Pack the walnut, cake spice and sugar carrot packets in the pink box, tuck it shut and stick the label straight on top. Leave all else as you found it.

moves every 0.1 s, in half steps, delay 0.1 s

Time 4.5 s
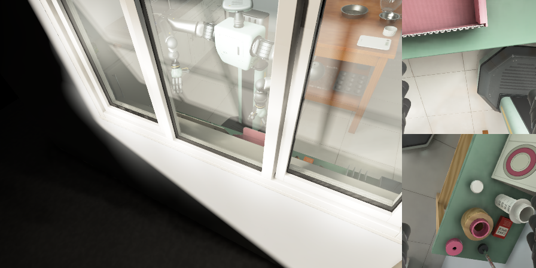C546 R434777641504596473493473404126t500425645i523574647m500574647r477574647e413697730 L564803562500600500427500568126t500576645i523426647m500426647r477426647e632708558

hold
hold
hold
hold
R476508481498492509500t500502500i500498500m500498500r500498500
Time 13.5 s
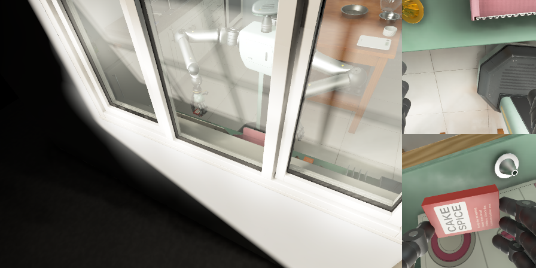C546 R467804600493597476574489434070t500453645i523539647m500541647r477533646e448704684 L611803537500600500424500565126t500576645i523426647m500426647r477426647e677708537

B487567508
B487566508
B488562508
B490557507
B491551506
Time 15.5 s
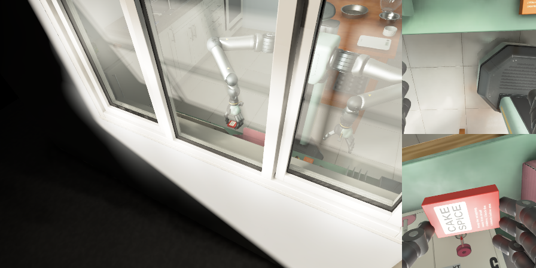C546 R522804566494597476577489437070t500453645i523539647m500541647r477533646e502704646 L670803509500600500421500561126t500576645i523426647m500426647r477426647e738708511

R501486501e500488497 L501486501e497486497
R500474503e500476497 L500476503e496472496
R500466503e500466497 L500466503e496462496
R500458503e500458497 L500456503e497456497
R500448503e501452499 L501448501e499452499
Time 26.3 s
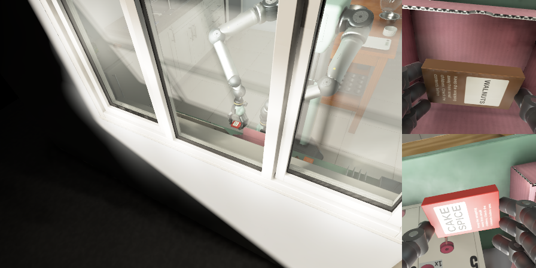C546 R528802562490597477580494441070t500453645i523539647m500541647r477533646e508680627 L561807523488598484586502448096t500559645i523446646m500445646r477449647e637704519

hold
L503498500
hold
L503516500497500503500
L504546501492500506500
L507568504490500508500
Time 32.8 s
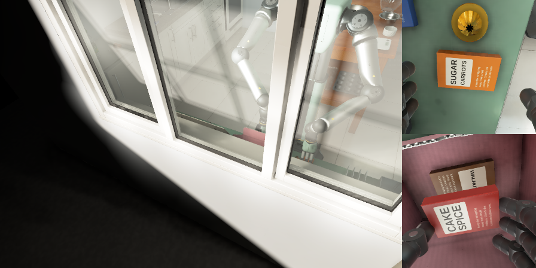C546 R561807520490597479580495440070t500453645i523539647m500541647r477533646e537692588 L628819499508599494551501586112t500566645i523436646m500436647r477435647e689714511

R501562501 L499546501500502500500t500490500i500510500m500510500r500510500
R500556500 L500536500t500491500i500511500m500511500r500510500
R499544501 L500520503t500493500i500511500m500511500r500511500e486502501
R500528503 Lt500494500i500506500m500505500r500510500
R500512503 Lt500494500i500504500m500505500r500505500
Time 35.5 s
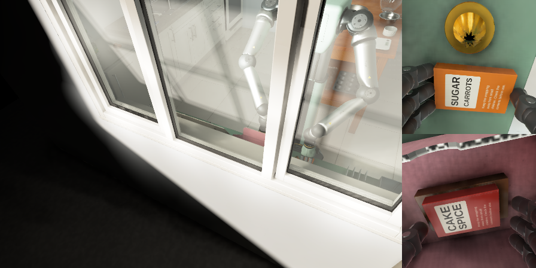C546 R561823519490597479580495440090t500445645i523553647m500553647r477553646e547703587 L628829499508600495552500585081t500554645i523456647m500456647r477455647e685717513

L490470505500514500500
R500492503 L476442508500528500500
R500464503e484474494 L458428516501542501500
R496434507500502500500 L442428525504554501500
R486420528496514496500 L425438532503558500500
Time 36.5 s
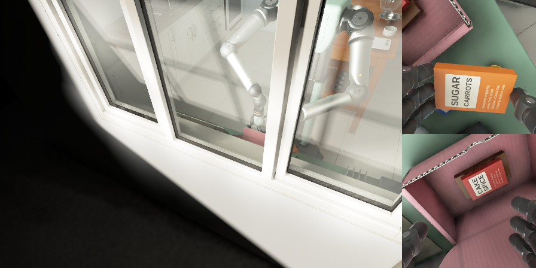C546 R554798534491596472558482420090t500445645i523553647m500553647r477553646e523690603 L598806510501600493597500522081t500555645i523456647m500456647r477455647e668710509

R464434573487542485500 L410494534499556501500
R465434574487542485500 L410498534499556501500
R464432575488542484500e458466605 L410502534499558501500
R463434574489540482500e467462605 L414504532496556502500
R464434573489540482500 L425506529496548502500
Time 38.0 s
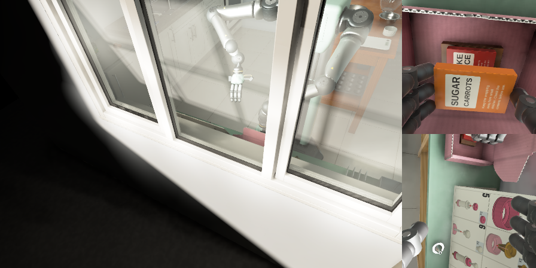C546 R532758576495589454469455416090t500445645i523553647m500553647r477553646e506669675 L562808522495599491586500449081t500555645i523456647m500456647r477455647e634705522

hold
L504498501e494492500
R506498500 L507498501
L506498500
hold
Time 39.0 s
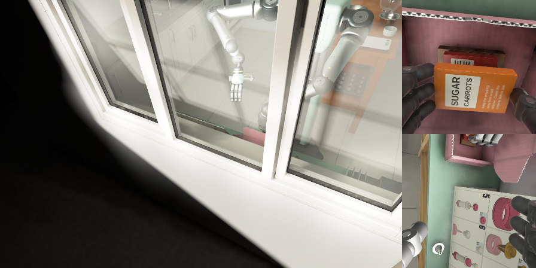C546 R532758576495589454469455416090t500445645i523553647m500553647r477553646e506669675 L562814523496600491586499450081t500555645i523456647m500456647r477455647e631706525

L500528503
L504520501
L504508498
hold
hold
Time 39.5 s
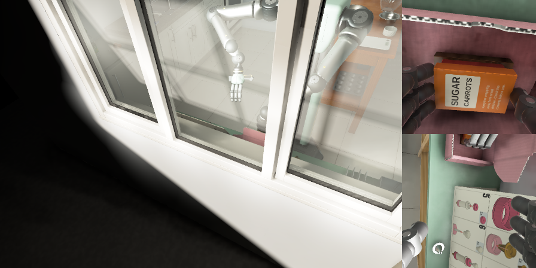C546 R532758577495589454469455416090t500445645i523553647m500553647r477553646e506669675 L561820523497599490587497451081t500555645i523456647m500456647r477455647e627708532

hold
L504498501
L504498501
hold
Re503510500
Re506522505
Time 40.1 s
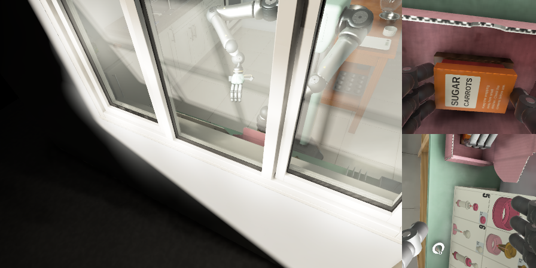C546 R532758577495589454469455416090t500445645i523553647m500553647r477553646e506669675 L561820523497599490587498451081t500555645i523456647m500456647r477455647e627708532

Re506524508
Re506522505
Re506522505
Re507524504
Re507524507
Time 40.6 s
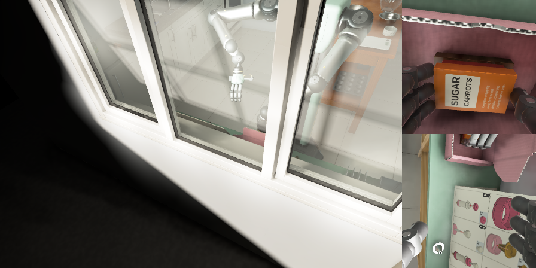C546 R532758577495589454469455416090t500445645i523553647m500553647r477553646e508675677 L561820523497599490587498451081t500555645i523456647m500456647r477455647e627708532

Re509524505
Re509526505
Re509528505
Re510528504
Re511530502
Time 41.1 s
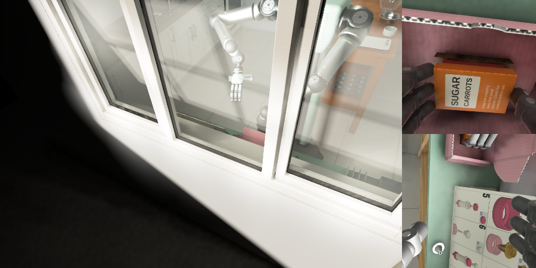C546 R532758577495589454469455416090t500445645i523553647m500553647r477553646e510681679 L561820523497599490587498451081t500555645i523456647m500456647r477455647e627708532

Re510526504
hold
hold
hold
Rt500504500i500497500m500497500r500496500 Lt500496500i500502500m500502500r500502500
Rt500507500i500493500m500493500r500493500 Lt500499500i500501500m500501500r500501500
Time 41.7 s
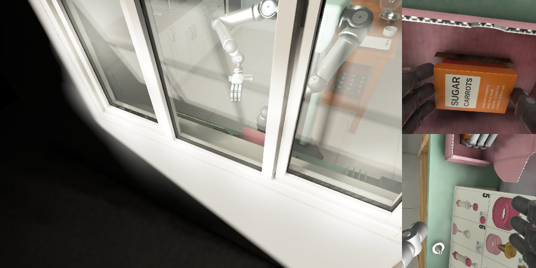C546 R532758577495589454469455416090t500445645i523553647m500553647r477553646e512686680 L561820523497599490587498451081t500555645i523456647m500456647r477455647e627708532

Rt500510500i500490500m500490500r500490500 Lt500501500i500499500m500499500r500499500
Rt500510500i500489500m500489500r500489500
Ri500489500m500489500r500489500 Lt500501500i500498500m500498500r500498500
Rt500506500i500489500m500489500r500489500 L503492500t500501500m500498500
Rt500506500i500489500m500489500r500488500 L501472501t500505500i500495500m500495500r500495500
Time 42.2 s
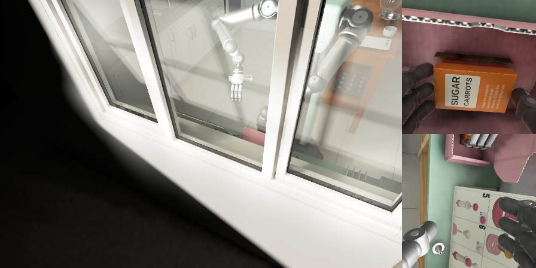C546 R532758577495589454469455416065t500456645i523539647m500539647r477538646e512686680 L561820523497599490587498451084t500556645i523455647m500454647r477454647e627708532

Rt500507500i500488500m500488500r500488500 L501452501t500506500i500490500m500490500r500491500
Rt500509500i500489500m500489500r500490500 L504446498i500489500m500489500r500490500
Rt500511500i500495500m500495500r500495500 L504454498t500502500i500492500
Rt500512500i500496500m500496500r500497500 L503472500t500499500r500496500
Rt500503499r500498500 Lm500499500
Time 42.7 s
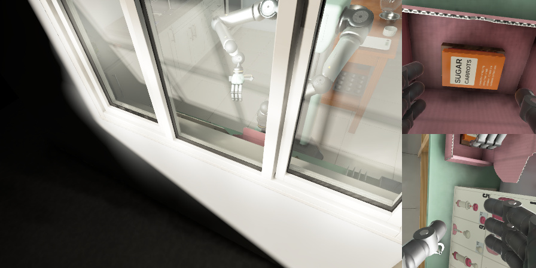C546 R532758576495589454469455416040t500467645i523525647m500525647r477524647e512686680 L561809523497599490587498451101t500561645i523443647m500443647r477443647e631705525

Rt500509497i500493498m500493498r500493498
Rt500503500i500499500m500499500r500499500
Rt500503500i500499500m500499500r500499500
Rt500508498i500497499m500497499r500497499
R506496484t500501500i500502500m500502500r500502500 L517494494500492506500t500496500i500503500m500503500r500503500
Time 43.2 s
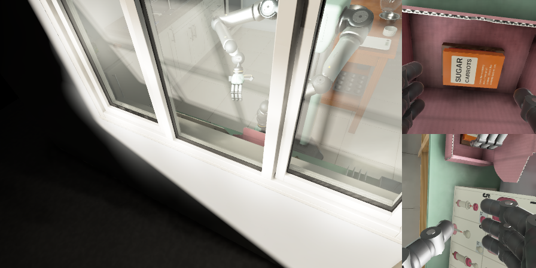C546 R532758577495589454469455416029t500474644i523521646m500521646r477521646e512686680 L561808523497599490587497451100t500560645i523442647m500442647r477442647e631704525

R513496455500500497500t500500501r500503501 L542484481502480515500t500492500i500506500m500507500r500506500
R521494430500502494500i500503501 L564480469503470524500t500489500i500509500m500510500r500509500
R527492414500502494500 L575480462504464528500t500490500i500511500m500511500r500510500
R527492408501502493500 L579486464507460531500i500511500m500511500r500511500e643510446
R524492408500502492500 L576492467509458532500t500495500i500512500m500511500r500511500e645506462
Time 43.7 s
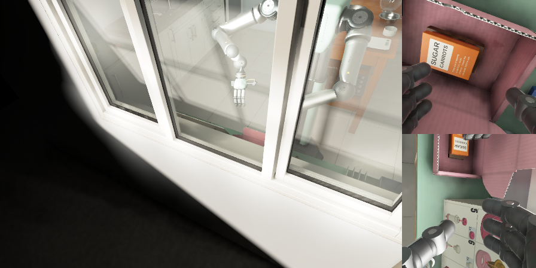C546 R536757560498589454467456417029t500476645i523523646m500523646r477523647e512695666 L574804517482598490595515473078t500549645i523453647m500453647r477452647e653707512

R521492408498502490500 L568502475511460532500t500495500i500512500m500511500r500512500
R523494410499502489500 L559510480514462532500t500493500i500512500m500511500r500512500
R523494410499502486500e504496406 L546516485516462533500t500492500i500511500m500512500r500512500
R522496407501504484500e506490411 L539518490517462532500t500491500i500511500m500512500r500511500
R518496409501504482500e517500416 L529518494518464530500t500490500i500505500m500505500r500505500
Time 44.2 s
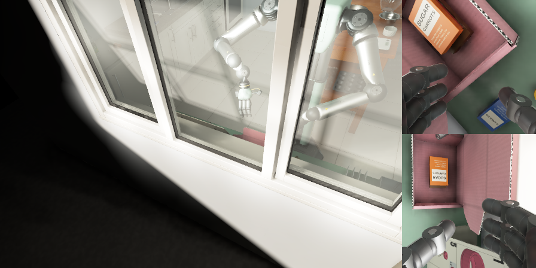C546 R542756535508588454460460417029t500476645i523523647m500523646r477523647e513701639 L590807511457590491589543513053t500541645i523470647m500470647r477470647e689710508

R518500409500504479500e524504417 L523520499520466532500t500489500i500505500m500505500r500506500
R516502420501504482500 L517518499521468533500t500488500
R512502436501502484500 L516516501524468533500t500497499i500503499m500503499r500503499
R509502460498502490500 L514514502523470529500t500490497i500507498m500507498r500507498
R503500484498502496500 L510510504520476523500t500497500i500501500m500501500r500501500
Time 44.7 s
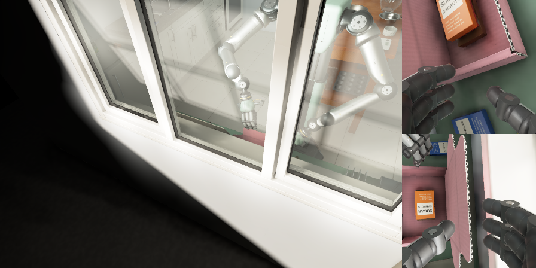C546 R547757513521587455452469418029t500476645i523523647m500523646r477523647e519701619 L594811510436577492564559550034t500529645i523477646m500477646r477477646e705714515

R500498500499500499500 L504506504513486515500t500498500
Lt500493499i500502500m500502500r500502500
Lt500499500i500498500m500498500r500498500
L500498500499500501500t500500501
L501498501
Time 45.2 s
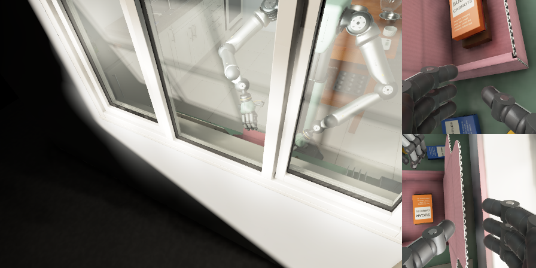C546 R547757512522586454451469419029t500476645i523523647m500523646r477523647e520701617 L595812510430571492554560560027t500523644i523479646m500479646r477479646e708717519

L503500503500500500500
hold
hold
R499498504 L499498501
R497498503
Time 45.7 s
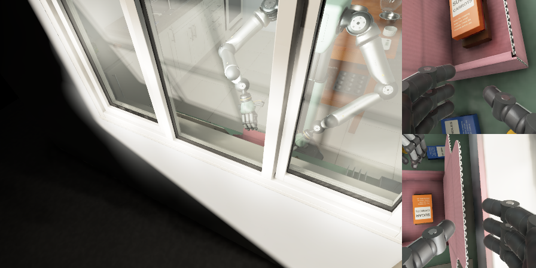C546 R547757512522586454451469419029t500476645i523523647m500523646r477523647e520701617 L595812510430571492554560560030t500525645i523477646m500477646r477477646e709717519

hold
R500498503
hold
R500502503t500502500i500498500m500499500r500498500 L500500503
R501518501t500505500i500495500m500496500r500495500 L497512506
R503536503t500505500r500495500 L498524509
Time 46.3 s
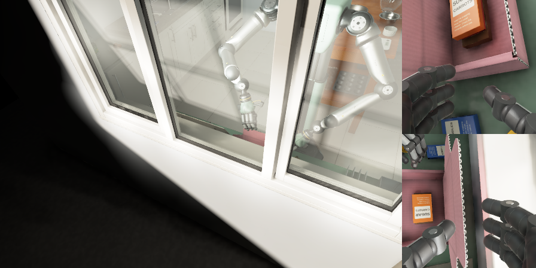C546 R546758512522586454451469419028t500476645i523522647m500522646r477522647e520701618 L595813510430571492554560560030t500525645i523477646m500477646r477477646e708717519

R502542504t500505500i500495500m500496501r500495500 L498524509
R500536503t500505500i500495500m500496500r500495500 L500518506
R500520503t500505500i500495500m500496500r500495500 L500508503e489502498
Rt500505500i500495500m500495500r500495500
Rt500505500i500495500m500495500r500495500 Li500503501
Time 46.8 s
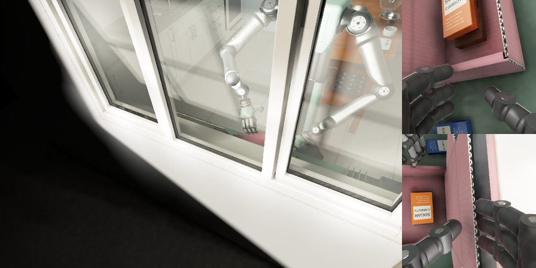C546 R547767512522586454451469418015t500484645i523515647m500516646r477514647e522704619 L594817511430570492553560560030t500525645i523475646m500477646r477477646e706719520

R502500504499500501500t500505500i500495500m500495500r500495500
R509504519489500506500t500505500i500495500m500495500r500494500 Li500504501
R519510536478500512500t500505500i500495500m500495500r500494500 L501506501
R522512539467500519500t500500499i500499500m500495500r500495500
R518514530459500525500t500499500m500495500
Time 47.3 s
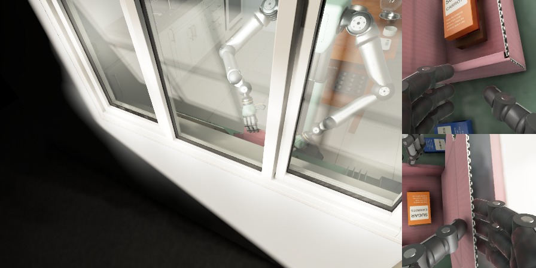C546 R549768517516582445454457423001t500490645i523511648m500509647r477507647e521708627 L594817511429570492553561560030t500525645i523475647m500477646r477477646e706719520

R515518522455500526500t500505498i500494498m500498499r500498499e512532600 Li500504500
R514522521455500526500t500515494i500489496m500495497r500494497e519530590 Li500505500
R511524521453502528500t500522489i500484493m500490495r500490495e528534577
R509528519453502528500t500521488i500481491m500487494r500489494 Li500505500
R508534515455502529500t500519489i500479490 Li500506499
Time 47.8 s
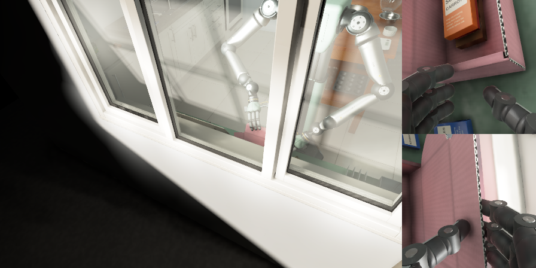C546 R553771522500554416468420449000t500493643i523513648m500509647r477504646e524717652 L594817511429570491553561559030t500525645i523475647m500477646r477477646e706719520

R505540513456502530500t500518490m500486493
R503544511455502532500i500478490
R500546508456502530500t500519489i500483493m500487494 Li500507499
R497542506455502529500i500486495m500488495
R497540506455502529500
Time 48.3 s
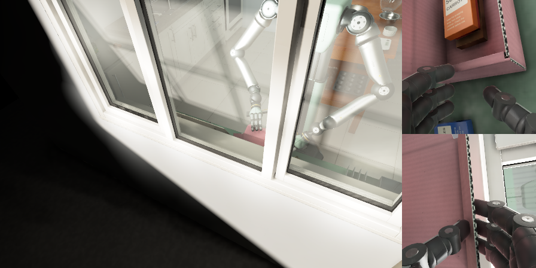C546 R554778524490513401491401488000t500494643i523510647m500508646r477507647e538729657 L594817511429570492553561560030t500525645i523476647m500477646r477477646e706719520

R496538504458502529500i500488496r500485493 Li500507499
R494532500460502526500
R493530499466502523500
R493526502473502518500
R496520504485502511500
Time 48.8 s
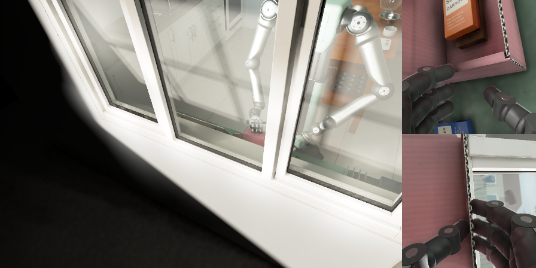C546 R554784523492473404515405526000t500493643i523509647m500508646r477507647e562741641 L594817511429570492553561560030t500525645i523476647m500477646r477477646e706719520

Li500508499
Ri500490496m500489495r500483492
R496506504
Rt500518490i500492497m500491496r500485493
Rt500508497i500496499m500496499r500494498
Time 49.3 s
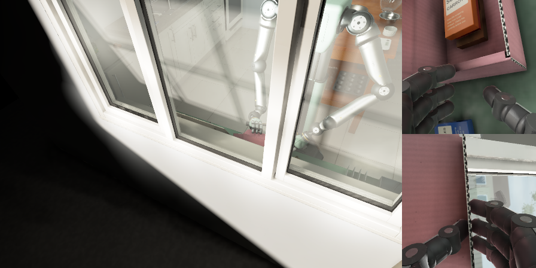C546 R554785523492468405518406530000t500493643i523509647m500508646r477508647e571742633 L594817511429570491553561560030t500525645i523477647m500477646r477477646e706719520

R496506504t500499500i500501500m500501500r500500501
Rr500501500
Rt500499499 L501504501
R497502503i500500499m500500499r500499498 L505480494503498494500
Rt500497500i500501499m500501499r500500499 L508446485507494493500
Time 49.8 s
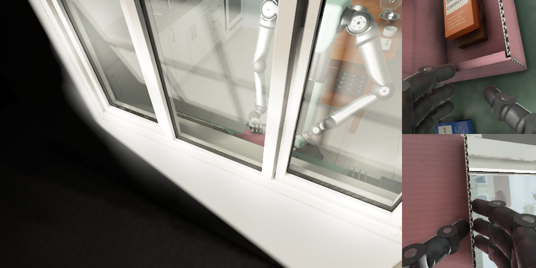C546 R554786524492469405518406529002t500492643i523512648m500511647r477511648e571742634 L595816511430570492553560560030t500525645i523478647m500477646r477477646e706719520

R499494518508500494500t500493501i500505499m500505499r500505499 L502418477511486491500i500500499
R502490540521500486500t500489501i500508499m500509499r500509498 L498412479516482488500i500495500
R497492557529498480500t500487501i500511498m500512499r500513498 L489408479520478483500i500494501e495458463
R483494563537494474500i500510498m500511499r500509499 L483400474524470479500e478458459
R466492561541490470500t500493500m500505500r500504500 L477398466524468479500e458464460
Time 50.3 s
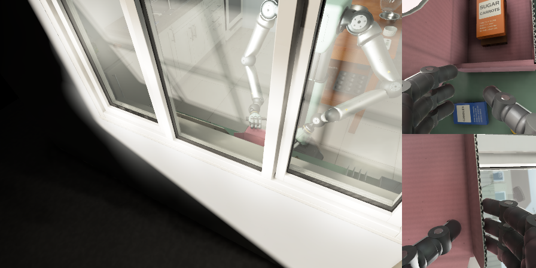C546 R553785532490486402507401514024t500481644i523524646m500523646r477522646e556739650 L594795505439579492548544576030t500525645i523478646m500477646r477477646e710710513

R450488552541490470500m500500501r500500501 L463408458519472482500e437474462
R442484540542492468500i500498501m500497501 L448424456515478487500
R443478524542494468500i500496501 L443452462510488492500
R447474508542496468500i500496501m500498500 L452474473504496496500
R454474494542498468500e435426497 L478490488
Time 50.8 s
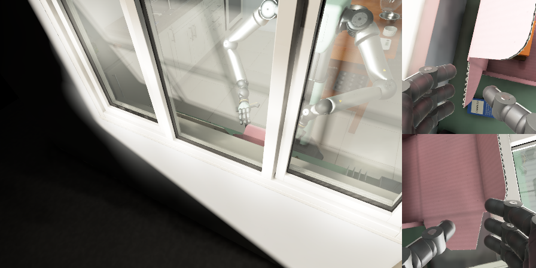C546 R539782542498527404478406474031t500476644i523525646m500524647r477523647e529718670 L583776494451587493536528589030t500525645i523477647m500477646r477477646e695703504

R462476482544500470500m500499500e444436479 L496496499
R472482472544502472500
R476484464545504474500
R480488460547506472500
R482490457547508475500
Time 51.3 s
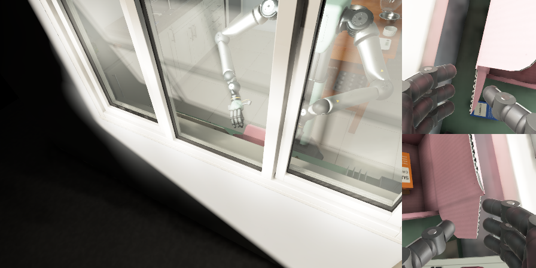C546 R530778536508562422454433442030t500475644i523523646m500523647r477523647e516703664 L581776493452587493536528589030t500525645i523477647m500477646r477477646e691703504

R487494455547510478500
R491496459546510479500
R494494468539510484500 L503498500
R499496477528508490500
hold
